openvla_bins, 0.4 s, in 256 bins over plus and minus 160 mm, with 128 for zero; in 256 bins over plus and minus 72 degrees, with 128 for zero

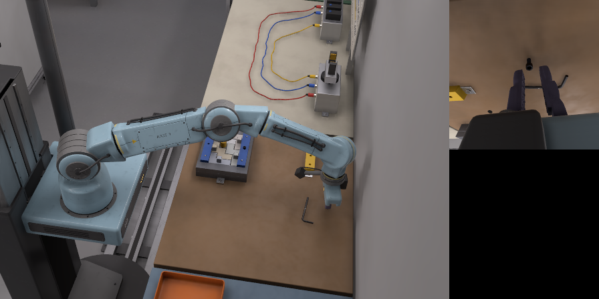R 304 144 1679, -2 71 70, -4 70 -71, 20. Base. Camera 2163, 2 -71 -70

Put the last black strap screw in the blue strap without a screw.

128 134 130 128 128 128 54 128 128 128
